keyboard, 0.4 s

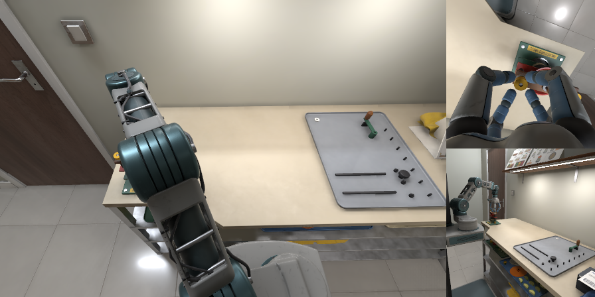R -232 564 433, 0 100 0, -90 0 44, 34, tips 0 -26 157, 26 0 157, 0 26 157, -26 0 157. Base. Head -3 52. Camera 734, 0 78 62, 100 0 0

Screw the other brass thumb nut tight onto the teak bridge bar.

> q48
